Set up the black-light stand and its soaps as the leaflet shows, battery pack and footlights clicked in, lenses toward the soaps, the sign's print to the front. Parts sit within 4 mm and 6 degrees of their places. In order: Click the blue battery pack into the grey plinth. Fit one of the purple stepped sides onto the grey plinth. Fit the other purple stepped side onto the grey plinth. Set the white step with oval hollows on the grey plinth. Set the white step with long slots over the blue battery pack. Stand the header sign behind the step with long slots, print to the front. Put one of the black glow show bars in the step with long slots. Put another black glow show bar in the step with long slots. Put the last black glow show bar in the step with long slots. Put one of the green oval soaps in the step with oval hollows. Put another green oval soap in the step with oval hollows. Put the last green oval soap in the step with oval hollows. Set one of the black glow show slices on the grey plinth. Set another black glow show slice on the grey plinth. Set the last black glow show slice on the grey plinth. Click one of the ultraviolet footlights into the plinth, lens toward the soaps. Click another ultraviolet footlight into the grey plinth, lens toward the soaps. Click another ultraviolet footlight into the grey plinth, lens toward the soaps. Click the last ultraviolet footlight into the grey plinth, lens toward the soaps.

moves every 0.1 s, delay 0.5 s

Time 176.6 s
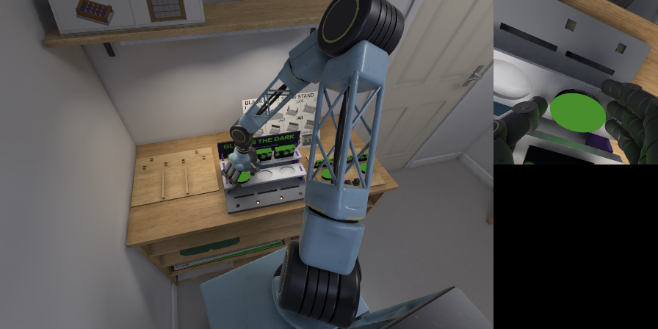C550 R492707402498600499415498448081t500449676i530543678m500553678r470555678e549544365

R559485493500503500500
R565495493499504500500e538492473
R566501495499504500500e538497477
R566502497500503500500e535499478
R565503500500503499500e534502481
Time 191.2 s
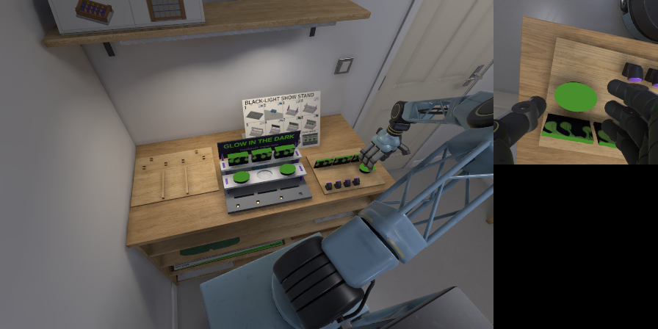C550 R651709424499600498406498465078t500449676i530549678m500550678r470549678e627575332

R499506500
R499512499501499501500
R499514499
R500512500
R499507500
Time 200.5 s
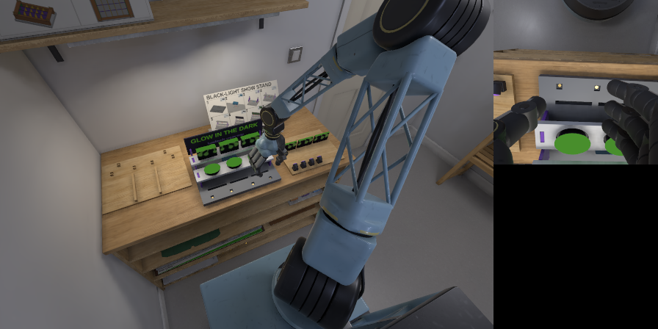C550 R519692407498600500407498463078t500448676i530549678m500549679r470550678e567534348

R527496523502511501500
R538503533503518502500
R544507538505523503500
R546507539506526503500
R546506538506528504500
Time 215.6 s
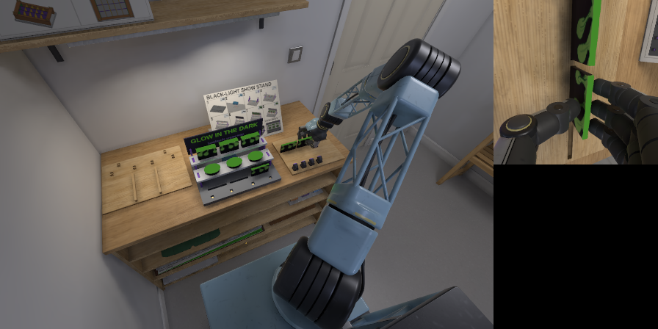C550 R580716469487592536468461586011t500494673i530529678m500528678r470528678e590567366

Rt500510494i500496499m500496500r500497500
Rt500511494i500494498m500494499r500494499
Ri500492497m500492498r500492498
Ri500490497m500490497r500490497
Ri500489496m500488496r500488496
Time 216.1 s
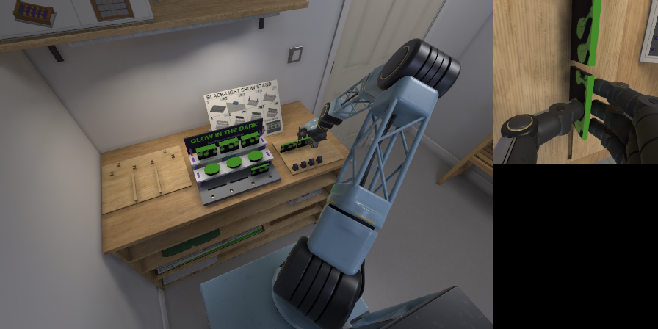C550 R580716469487592537468461586004t500499669i530527679m500527678r470527678e590567366

Ri500488496m500487496r500487496
hold
hold
R500485500
R500468500
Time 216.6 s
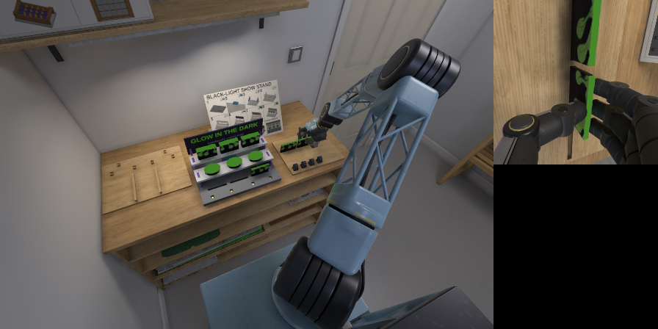C550 R580716469487592537468461586001t500502667i530526678m500526679r470526679e590567366

R500451500
R497444498
R484451488
R467466476
R454483467
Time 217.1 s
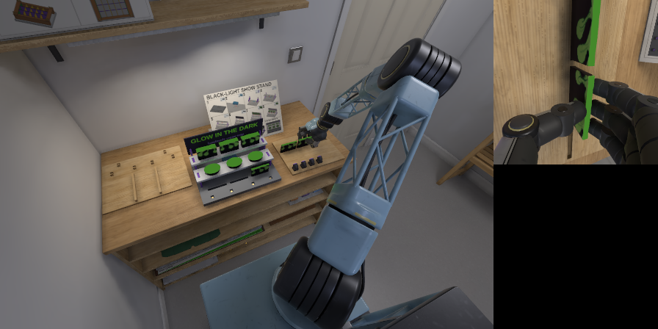C550 R580714469487592537468461586001t500501668i530525678m500525678r470525678e589565365

R448495463
R447500461500499500500
R447500461501499501500
R447500460
R447500461
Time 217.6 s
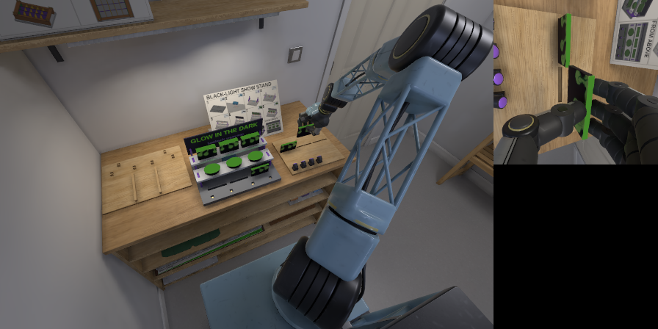C550 R572690464487592537468461586001t500501668i530525678m500525678r470525678e582547354

R447500462
R448500462
R448500462500499501500
R448500462502498501500
R450500463
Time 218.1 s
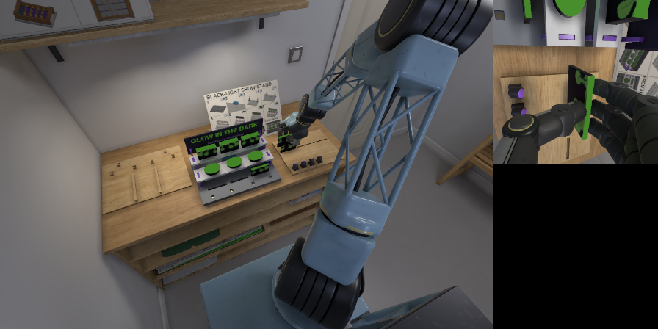C550 R544689443486591538468459585001t500501668i530525678m500525678r470525678e565533348

R452500464e464491490
R452504465499499500500e468495494
R450510464e469499500
R462524472e477511517
R483541487e486526538
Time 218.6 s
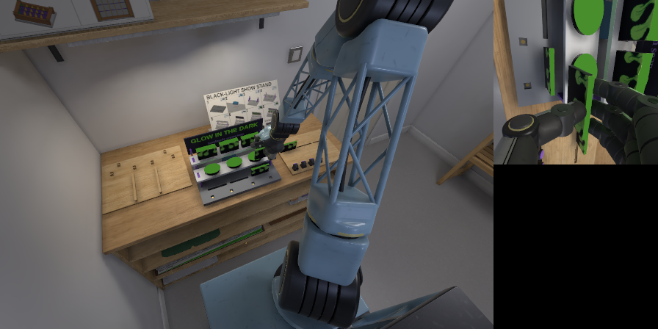C550 R515689423485590540467457584001t500501668i530525678m500525678r470525678e543525343

R497545498e492532544
R500537500e498529536
R500522499e501519522
R501509500
hold
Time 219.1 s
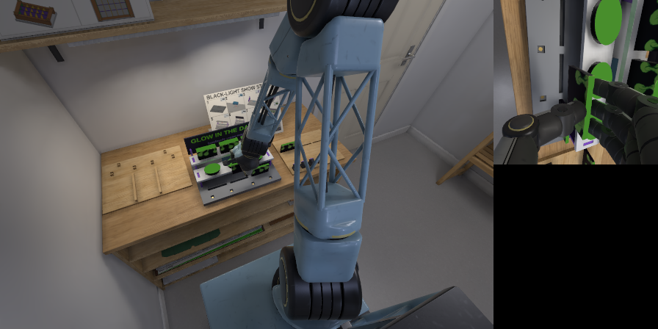C550 R491694406484590540466457584001t500501668i530525678m500525678r470525678e526524344

hold
R499499499
R499500501501500500500
R498501504503501500500
R497502506503501500500
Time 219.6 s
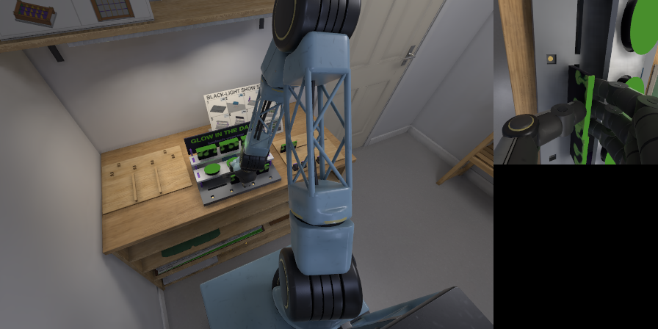C550 R489710405484591539466457584001t500501668i530525678m500525678r470525678e524536359

R497502506
R498501505501500500500
hold
hold
hold
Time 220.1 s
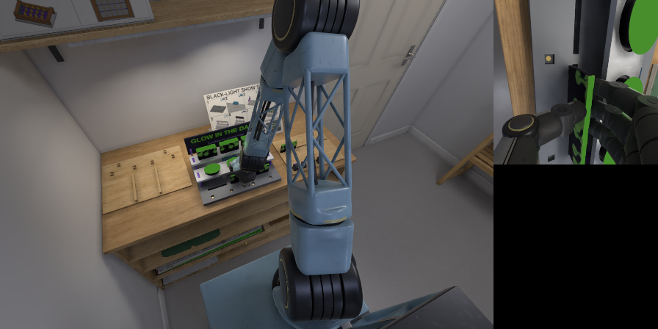C550 R489710406484590541467456583001t500501668i530525678m500525678r470525678e523537359

hold
hold
R501500499
R501501499
R501502499
R500503500
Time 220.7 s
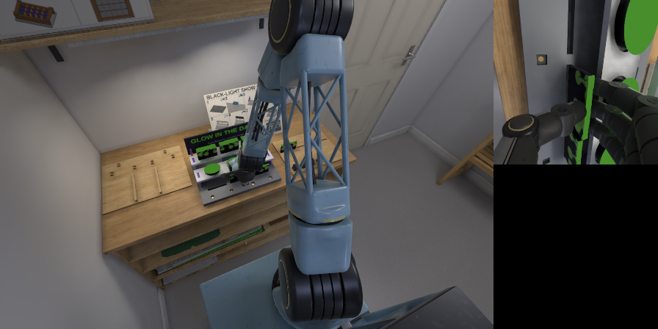C550 R488711407484589543467454583001t500501668i530525678m500525678r470525678e522538361

R500503500
R500502500
R500502500
R500503500
R500504500
R501504499
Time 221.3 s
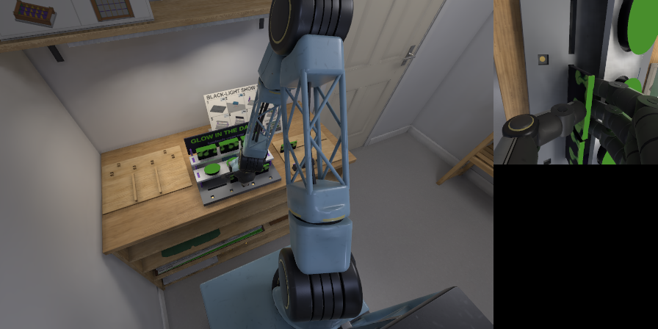C550 R488712407484589543467454583001t500501668i530525678m500525678r470525678e522538361

R501504499
R500504499
hold
hold
R500500500
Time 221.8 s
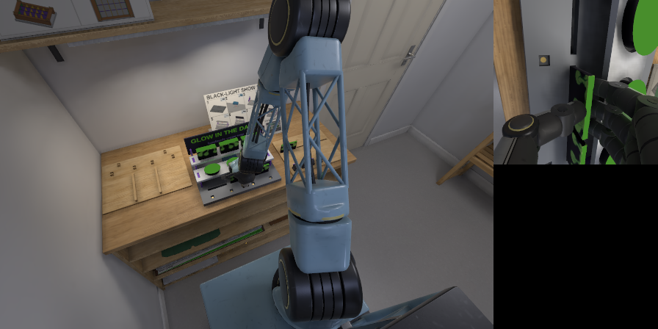C550 R488714407484589543467454583001t500501668i530525678m500525678r470525678e522540363

hold
hold
hold
hold
hold
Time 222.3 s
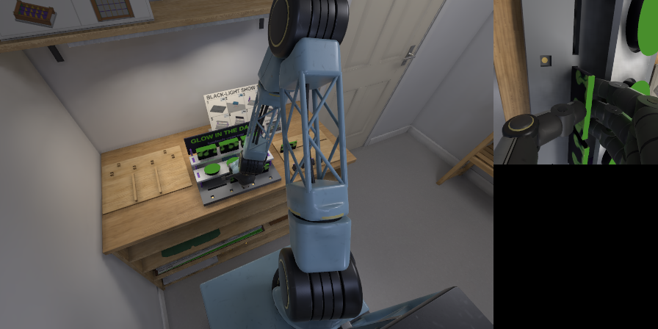C550 R488715407484589543467454583001t500501668i530525678m500525678r470525678e522541364

Rt500491505i500504500m500504500r500504500
Rt500486507i500505500m500505500r500505500
Rt500482509i500506500m500506500r500506500
Rt500488506i500503500m500503500r500503500
Rt500500501i500499500m500499500r500499500
Rt500506498
Rt500507497
Rt500505498
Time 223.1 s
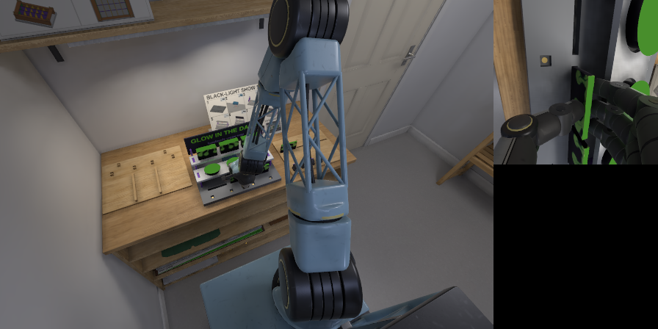C550 R488715407484589543467454583008t500496671i530528678m500528678r470528678e522541364

hold
Rt500502499
hold
hold
R502486501
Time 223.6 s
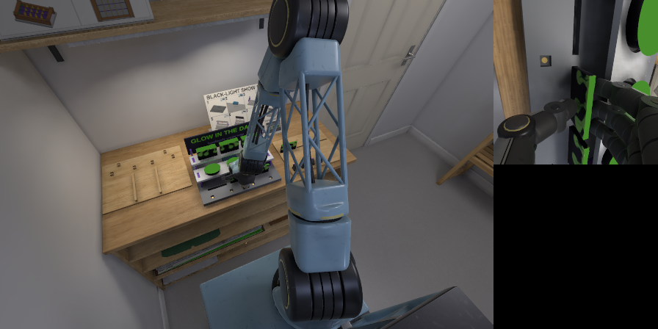C550 R488715407484589543467454583015t500491674i530529678m500529678r470529678e522541364

R507472504
R521468515
R535475529
R546487539498501500500
R550495541497501500500
R550499541
R551500542
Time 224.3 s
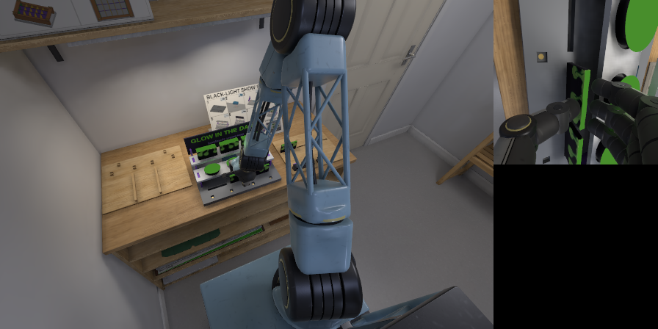C550 R490709408484589543467454583012t500493673i530529678m500529678r470529678e524536359

R552501542499501500500
R551501541498501499500
R551501541498501499500
R550501541498501499500
R548502539499501500500
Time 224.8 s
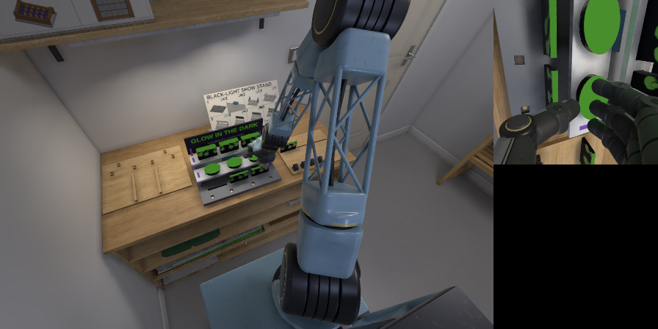C550 R513702427485590540467457584012t500493673i530529678m500529678r470529678e543534356

R542505534
R529511524
R517514514
R506510506
hold
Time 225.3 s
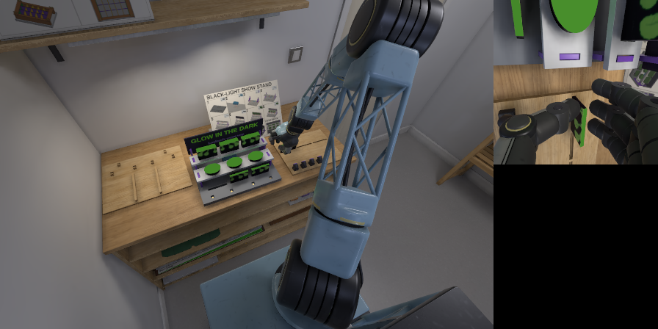C550 R541703449487592537468461586012t500493673i530529678m500529678r470529678e562543360

hold
hold
hold
hold
hold
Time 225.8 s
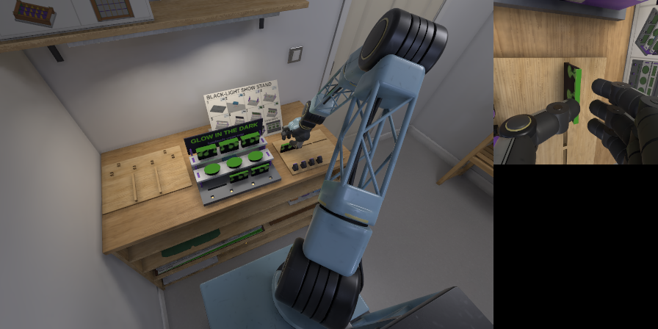C550 R556708460486592537469461586012t500493673i530529678m500529678r470529678e572552365

hold
hold
R499508500
R499517500499500499500
R499521500
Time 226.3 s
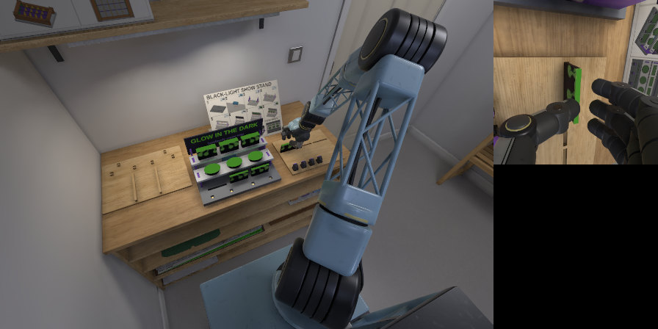C550 R556708460486592537469461586012t500493673i530529678m500529678r470529678e572552365

R499517500
R500510499
hold
hold
hold
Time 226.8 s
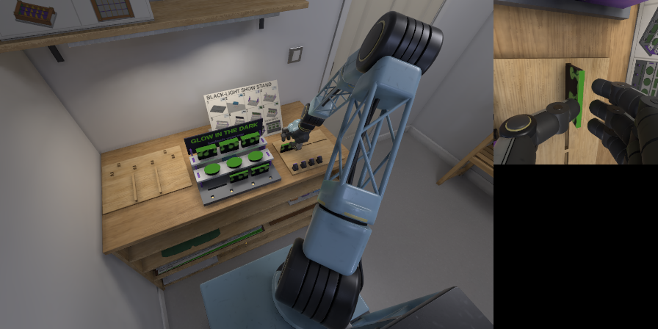C550 R555711460487592536468461587012t500493673i530529678m500529678r470529678e571554367

Rt500512492i500496500m500496500r500496500
hold
hold
Rt500509494i500496500m500496499r500496499
Rt500511494i500493499m500494498r500494498
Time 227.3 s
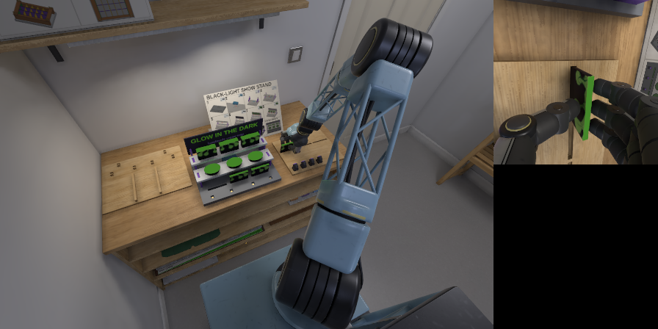C550 R555716460487592536468462587012t500493673i530529678m500529678r470529678e571558369

Rt500512494i500491499m500492498r500491498
Rt500513494i500490498m500490497r500490497
Rt500514494i500488497m500488497r500488496
Ri500487496m500486496r500486496
hold
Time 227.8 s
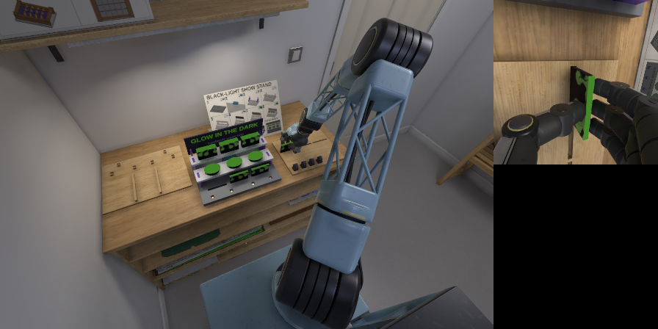C550 R555716460487592536468462587003t500501668i530527678m500527679r470527679e571558369

hold
R500485500
R500467500
R500450500
R496443498
R482452488
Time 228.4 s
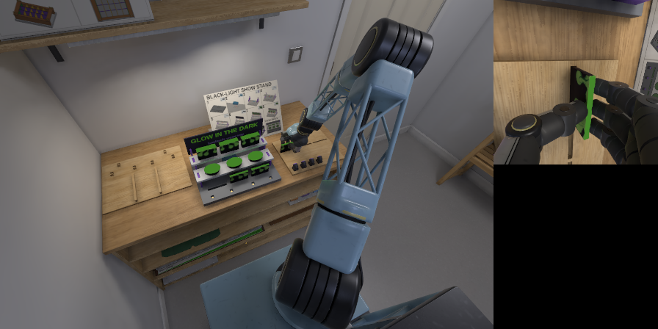C550 R555716460487592536468462587000t500503669i530526679m500527679r470527679e571558369

R466467476500500500500
R453484466501499501500
R448495462502499501500
R447500460
R446500461
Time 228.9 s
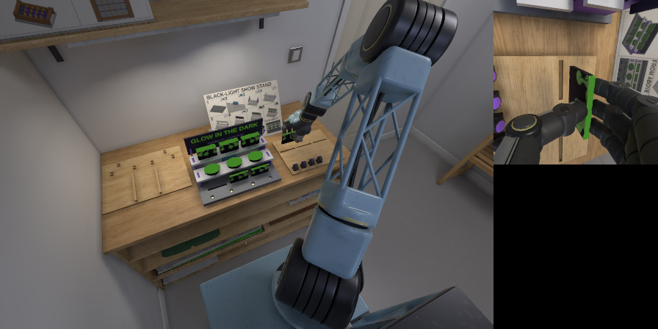C550 R554695459487592537468461587001t500503669i530526679m500527679r470527679e568545360

R448500462
R452500464
R452500464500500501500
R450500463501500501500
R451500463501499501500
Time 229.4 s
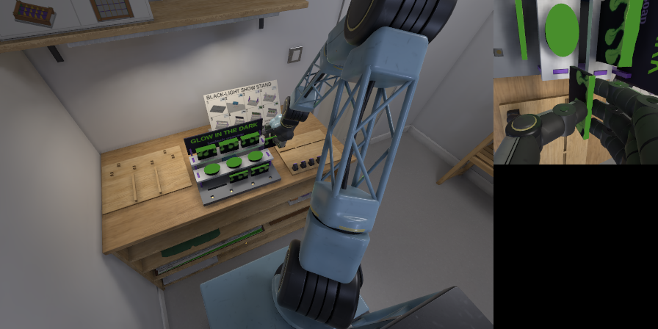C550 R528689440486591539468459585000t500503669i530526679m500527679r470527679e553531350

R453500465e465493487
R454500467e467494487
R452500465501500501500
R450502462502499501500
R449506462502499501500e472502493
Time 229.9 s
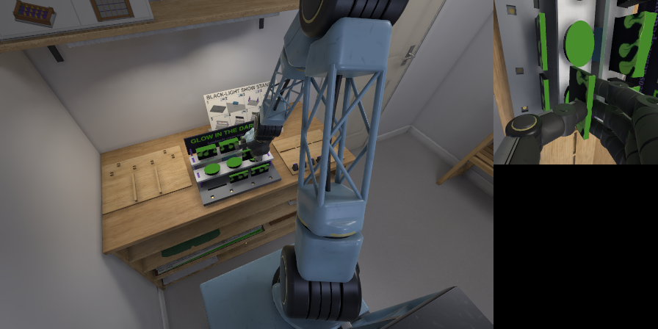C550 R500689421485590540468457585000t500503669i530526679m500527679r470527679e531524343

R454514466e478509507
R473532480e478521527
R490546493e475532540
R498544499e482532539
R501531500e492525530
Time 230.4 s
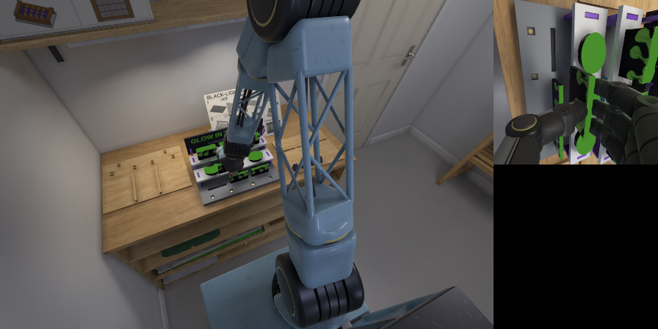C550 R473689402483589542468455583000t500503669i530526679m500527679r470527679e512521336

R501515499e499514516
hold
hold
hold
R498502505
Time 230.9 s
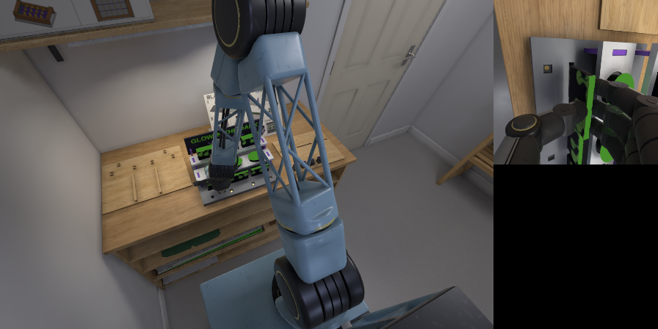C550 R463708394483589542468455583000t500503669i530526679m500527679r470527679e499533349

R496503509
R497502507
hold
hold
hold
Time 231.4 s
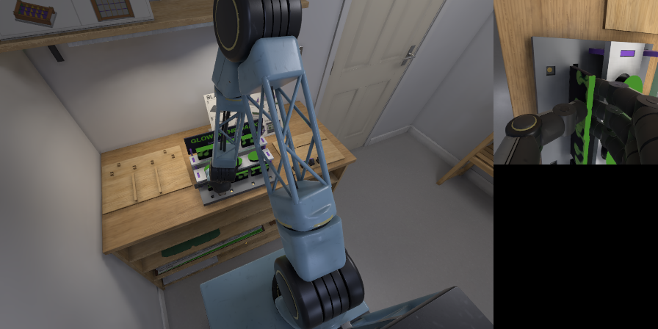C550 R463710394483589542468454583000t500503669i530526679m500527679r470527679e499536353

hold
R500501500
hold
R500502500
R500502500
R500502500
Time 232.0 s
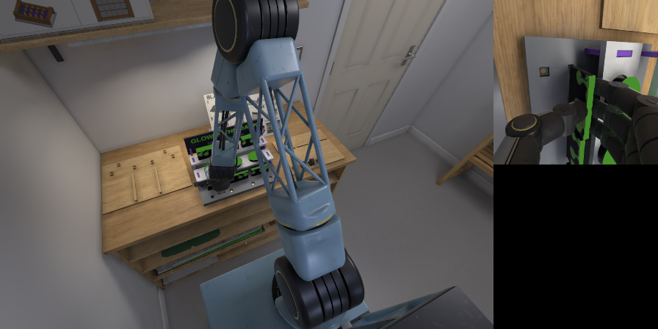C550 R462711397483589542468455583000t500503669i530526679m500527679r470527679e498537354

R500502500
R500503499
R500504499
R500504499
R501504500
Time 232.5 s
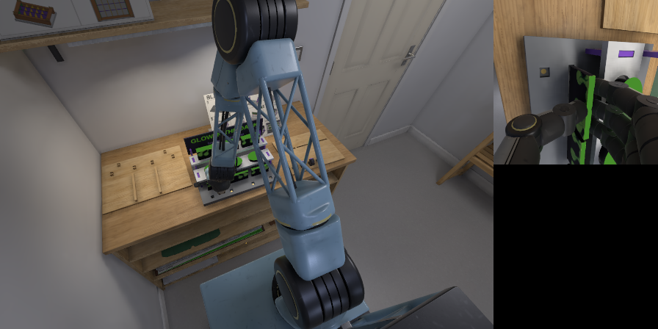C550 R462712397483589542468454583000t500503669i530526679m500527679r470527679e498538355

R501504500
R500504500
hold
R500500500
R500500500
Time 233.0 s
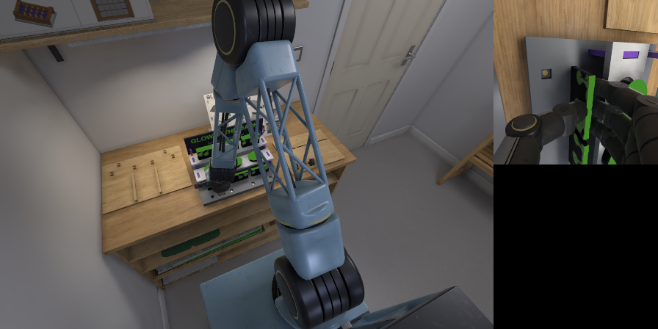C550 R462714396483589542468455583001t500503669i530526679m500527679r470527679e498539356

hold
hold
hold
hold
Rt500494503i500499500m500499500r500499500
Rt500489506i500499500m500499500r500499500
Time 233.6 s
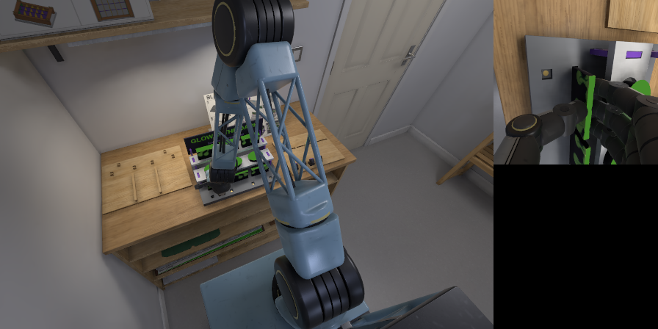C550 R462715396483589542468454583000t500503669i530526679m500527679r470527679e497540358

Rt500485508i500499500m500499500r500499500
Rt500485507m500499499
Rt500495502i500500499
Rt500502498i500501499m500501499r500501499
Rt500506497i500502499m500502500
Rt500505497r500502499
hold
